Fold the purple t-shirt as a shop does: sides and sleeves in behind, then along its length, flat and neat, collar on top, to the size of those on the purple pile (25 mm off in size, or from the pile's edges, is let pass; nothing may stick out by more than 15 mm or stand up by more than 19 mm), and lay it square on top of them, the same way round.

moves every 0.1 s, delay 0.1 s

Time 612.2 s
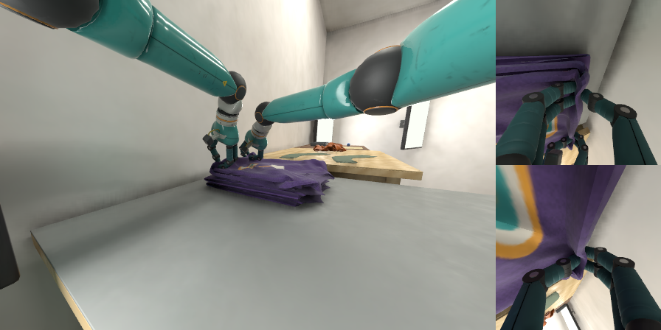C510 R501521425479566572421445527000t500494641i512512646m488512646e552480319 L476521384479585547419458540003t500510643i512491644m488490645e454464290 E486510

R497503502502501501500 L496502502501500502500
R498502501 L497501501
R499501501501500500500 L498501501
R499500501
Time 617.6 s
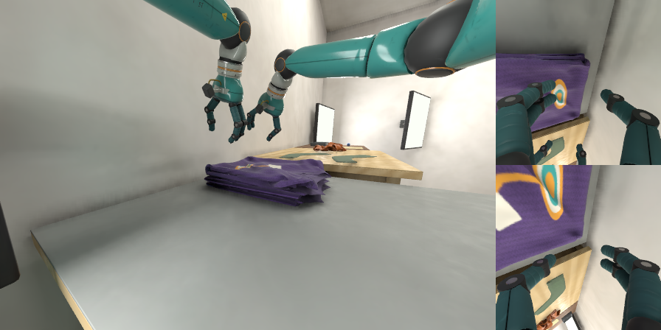C510 R513494408473576558422447534070t500456646i512543647m488543646e575465317 L482495372482591538418465545070t500544646i512457647m488457646e451447288 E486510

R516489485492499501500i500504500m500504500 L509490488495500499500i500497500m500496500
R515489485492499501500t500494500i500506500m500506500 L509490488495500499500t500506500i500495500m500494500
R516490484492498500500t500496500i500504500m500504500e512490495 L508490488496500499500t500504500m500496500
R517491484492498500500t500494500i500505500m500505500e512491495 L509491487496499499500t500506500i500494500m500494500
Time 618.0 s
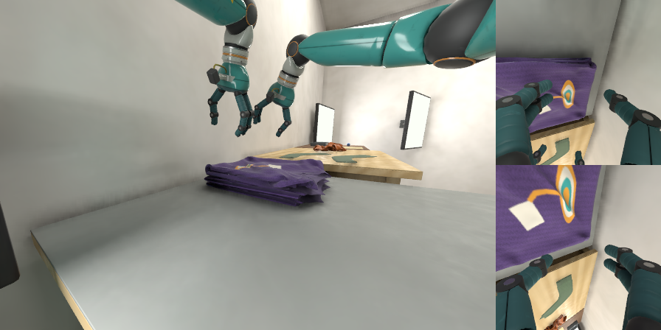C510 R519490402471581550423449538080t500451646i512548647m488548647e579463316 L485491367483593533417469547079t500549646i512453647m488452646e453445287 E486510

R516491484493499501500t500497500e513492495 L509491487495499499500t500503500i500496500m500497500
R516493484493499501500t500495500i500505500m500505500 L510493487495500499500t500505500i500494500m500495500
R518491484492499501500t500498500i500503500m500503500 L509491487496500499500t500502500i500497500m500498500
R517492483492498501500t500494500i500506500m500506500 L509492486495500499500t500506500i500494500m500494500
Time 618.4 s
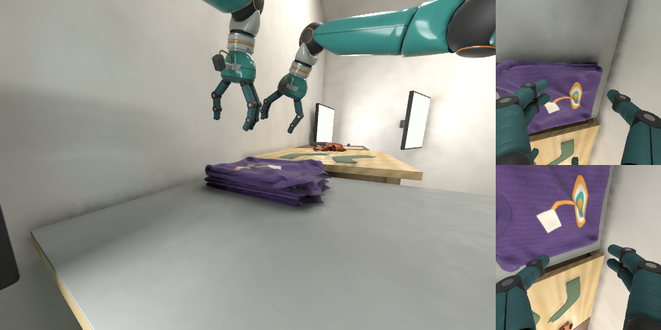C510 R526487395469586541422453541090t500446646i512553647m488553647e585460314 L489488361485595527417473548089t500554646i512447647m488447647e455443286 E486510

R517493483493498500500t500497500i500503500m500503500 L509494486495500499500t500502500i500498500m500497500
R516495484493499500500t500494500i500506500m500506500 L508495487496500499500t500506500i500494500m500494500
R514496486494499501500t500498500i500503500m500502500 L507496489496499499500t500503500i500498500m500497500
R513497488495499501500t500494500i500506500m500506500 L506497491497500499500t500507500i500494500m500494500
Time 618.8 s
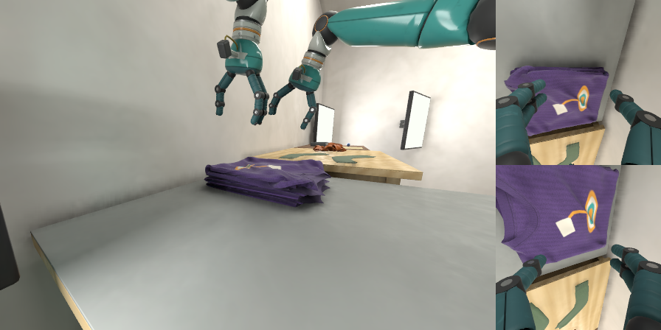C510 R533484387467590530422456544101t500441646i512558647m488558647e591459311 L493485355486597520416478549100t500559646i512442647m488442647e457441285 E486510

R511498490495499500500t500497500i500503500m500503500 L506498492497500499500t500503500i500498500m500497500
R508499492496500500500t500494500i500506500m500506500 L504498493t500506500i500493500m500494500
R506499494497500500500t500497500i500503500m500503500 L503499494498500500500t500502500i500497500m500497500
R505500495t500494500i500506500m500506500 L502500496t500506500i500493500m500494500
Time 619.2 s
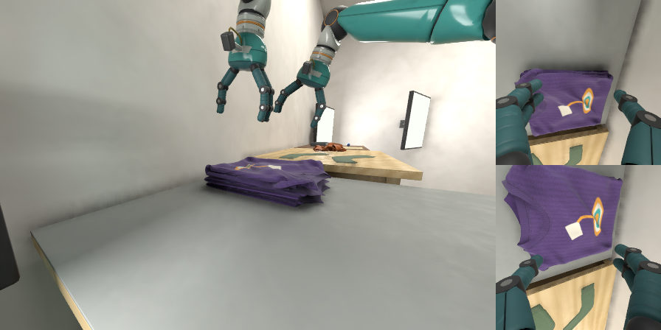C510 R537483384467591526422459546110t500436646i512563647m488563647e593458310 L495485352487598517416480550110t500564646i512437647m488437647e457440284 E486510

R503500497499500500500 L502500498
R501500499
hold
hold
hold
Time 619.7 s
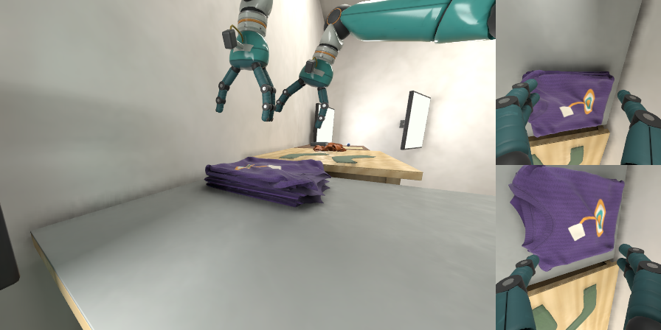C510 R538483382467591524422459547120t500431646i512568647m488568647e594458309 L496485351487598516416480550120t500569646i512432647m488432647e457440284 E486510

R502500500t500501500i500501500
R504501499t500506501i500497501m500497501
R507502498501500501500t500502500i500497500m500498500
R510503497502500502500t500505501i500496501m500496501
R514504496502500502500t500515502i500489502m500488502
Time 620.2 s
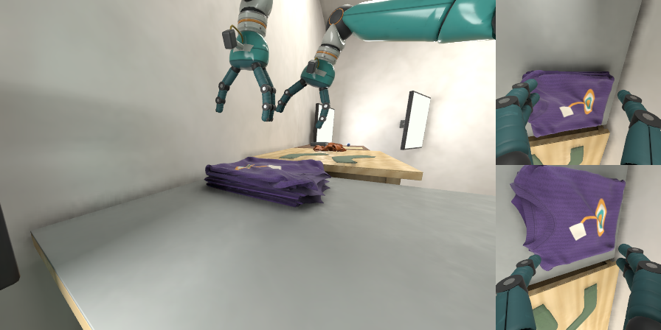C510 R540484382467591525422459546115t500434646i512566647m488566647e596459309 L496485351487598516416480550120t500569646i512432647m488432647e457440284 E486510

R518506495503500502500t500501500i500500499m500499500
R521508494503500503500t500505501i500495501m500495501
R523509494504500503500t500494498i500503498m500502498
R524510494504500503500t500500499i500499500m500499500
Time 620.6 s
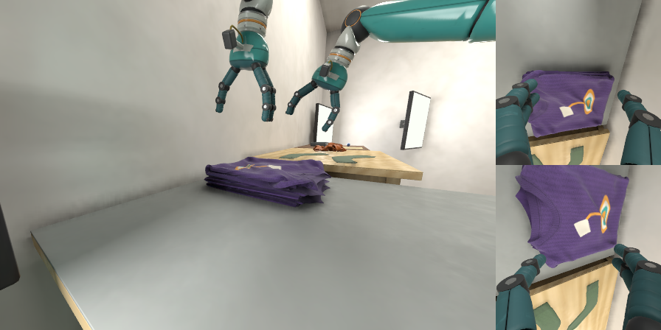C510 R548487380463588529424453544104t500440647i512561648m488560648e607461301 L496485351487598516416480550120t500569646i512432647m488432647e457440284 E486510

R523512494504500503500t500510500i500491500m500492500e525500479
R522513495504500504500t500501500i500501500m500500499e522498479
R521513495504500504500t500507500i500496500m500495500
R521514495504501503500t500495499i500502499m500503499
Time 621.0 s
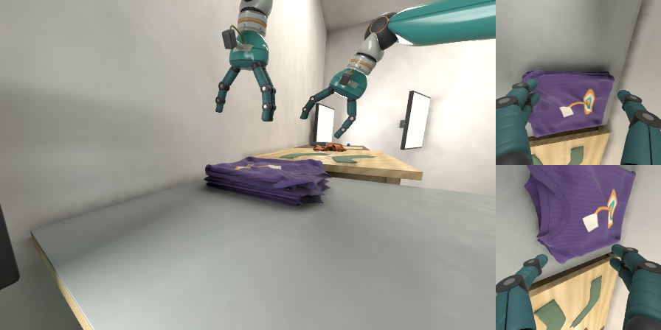C510 R558491378459584535426447541097t500444647i512558648m488557647e617460292 L496484351487598516416480550120t500569646i512432647m488432647e457440284 E486510

R520514496504501503500t500497499i500500499m500501500
R519515497504500504500t500500499i500501500m500499500
R518515497504500504500t500500499i500499499m500499499
R517516497504500503500t500504500i500498500m500498500
